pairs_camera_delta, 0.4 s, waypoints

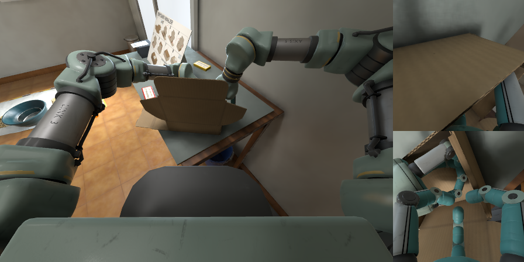R 79 -96 548, -21 52 83, 41 81 -41, 19, tips 0 -15 131, 18 10 133, -15 8 132. L 87 -76 631, 60 60 52, 74 -67 -8, 0, tips 0 7 132, 5 -2 133, -6 -2 133. Base. Head 0 54. Camera 494, 0 -59 -81

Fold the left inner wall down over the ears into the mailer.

R: position x=-6 y=+2 z=+2 rotation rx=+0.1 ry=-0.2 rz=-0.5 grip=-2 thumb thumb_x=+0 thumb_y=-3 thumb_z=+0 index index_x=-4 index_y=-2 index_z=+0 middle middle_x=+0 middle_y=+0 middle_z=+0 | L: position x=+2 y=+5 z=+1 rotation rx=-0.6 ry=-0.6 rz=+0.9 grip=+8 thumb thumb_x=+0 thumb_y=-13 thumb_z=-10 index index_x=-18 index_y=+10 index_z=-17 middle middle_x=+20 middle_y=+10 middle_z=-18 | base forward=+0 left=+0 turn_left=+0.0 | head pan=-0.2 tilt=-0.1
